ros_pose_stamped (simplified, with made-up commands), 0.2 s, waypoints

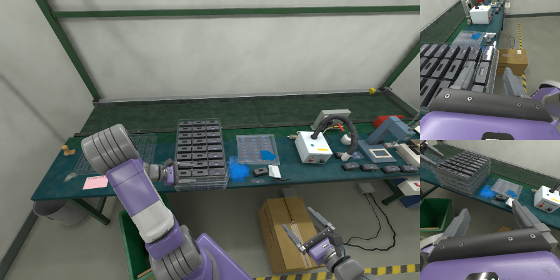R 372 -52 279, 46 79 -40, 88 -35 31, 94. L 285 386 209, 76 -48 -45, -62 -74 -27, 62. Camera 29 52 909, 50 43 -75, 66 -75 0
right_pose: {position: {x: 0.3719, y: -0.0521, z: 0.2788}, orientation: {x: -0.641, y: -0.539, z: -0.514, w: 0.187}}
right_gripper: {position: 0.0940}
left_pose: {position: {x: 0.2851, y: 0.3865, z: 0.2092}, orientation: {x: 0.772, y: -0.357, z: 0.521, w: 0.067}}
left_gripper: {position: 0.0620}

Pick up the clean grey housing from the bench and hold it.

right_pose: {position: {x: 0.3719, y: -0.0524, z: 0.2789}, orientation: {x: -0.641, y: -0.539, z: -0.514, w: 0.187}}
left_pose: {position: {x: 0.3311, y: 0.3613, z: 0.2087}, orientation: {x: 0.792, y: -0.340, z: 0.501, w: 0.079}}
